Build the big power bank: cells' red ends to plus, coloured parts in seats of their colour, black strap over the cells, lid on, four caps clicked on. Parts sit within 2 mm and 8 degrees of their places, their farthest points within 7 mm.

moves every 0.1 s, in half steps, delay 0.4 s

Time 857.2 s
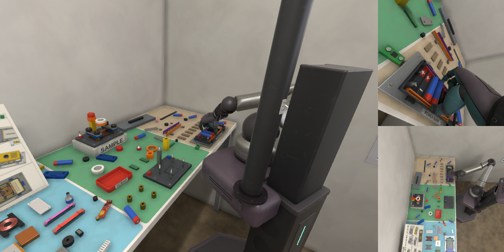C524 R534613489520591536412500548043t515506625i515583626m506545562r490543556l478542551e631537442

R450500531475500513500t500501500i500501500m500500506r500499504e472522546
R464510519m500500505l500500502
R484516508493500505500m500501504r500500502l500501503
R496520501
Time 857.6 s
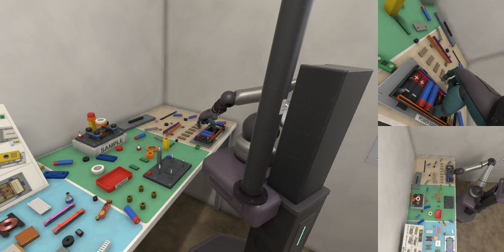C524 R529609493513596524412500548053t515499625i515592626m506543567r490541558l479539553e628534446

R502522499t501502500r500500502l500500502
R502518499r500500502l500500501
Rt502504501r500500502
R504514501501500502500t503505501r500500502l501500501
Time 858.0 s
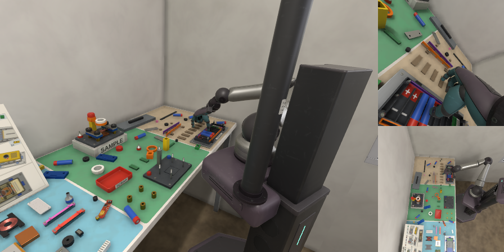C524 R523611496509599515412500548054t514499624i515592626m506543574r490540562l478540557e625537450

Rt504506501
Rt504507501
R504510501t505507501
R504496501t505508501
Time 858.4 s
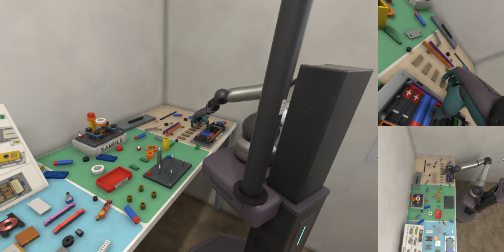C524 R522612496510599514412501548055t513498624i515592626m506544574r490540565l478540559e624536451

R502480499502498506500
R488454490502494506500t505508501e506488487
R468434477501490504500t500501500e492478496
R439436461499488503500t498496500e470474517
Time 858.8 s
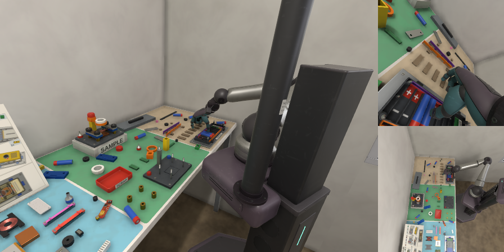C524 R522612496510599514412502548054t514499624i515592626m506544574r490540566l479539559e624536451

R413450447496486501500e448472538
R394470436496484501500t498497500e430476553
R388484432496484501500e417480560
R387492430496484501500e409486561
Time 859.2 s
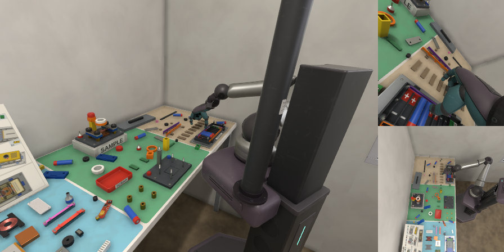C524 R518603493507599514410500544049t517505625i515592626m506544574r490540566l479539559e623533451

R387496430497484503500e404490558
R387498430499482503500e396492555
R387500430496482501500e391494550
R387500430496484501500e387498545
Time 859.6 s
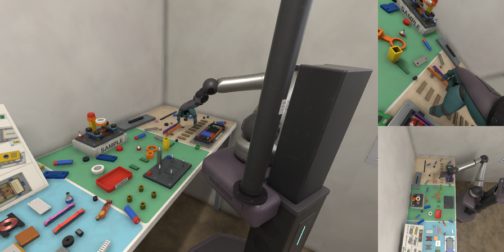C524 R498599481505599512406501535051t515502625i515592626m506544574r490540566l479539559e609529461

R387500430496484501500e382502539
R389498430496484501500e382506532
R389498430496484501500e379508525
R387498430496484501500e379512518
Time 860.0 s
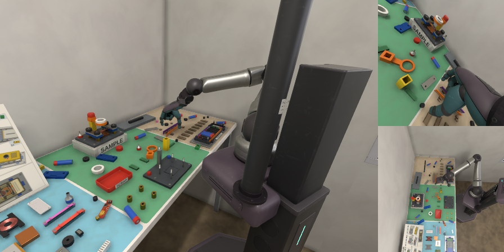C524 R478599469503599511403501525051t515502625i515592626m506544574r490540566l479539559e590528470

R388498432497484503500e378514510
R388498432497484503500e380518503
R390498431496484501500e380522497
R389500430496482501500e379524489
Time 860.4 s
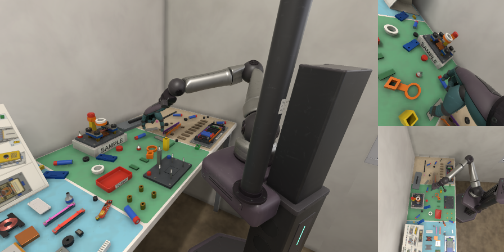C524 R458599457502600508401501516051t515502625i515592626m506544574r490540566l479539559e568529475

R389498430498482501500e381526482
R388498432498484501500e382528475
R388498432496484501500e387532469
R390498431496484501500e388534462
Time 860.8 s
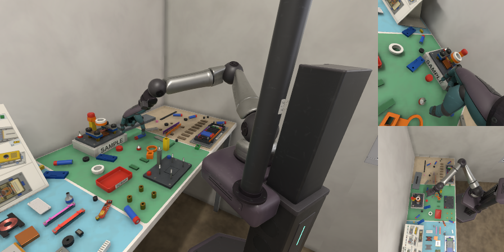C524 R437599445501600506400501505051t515502625i515592626m506544574r490540566l479539559e546532475

R390498431496484501500e392536454
R390498431496484501500e393538445
R391502433496484501500e394538436
R391508433496484501500e398548431
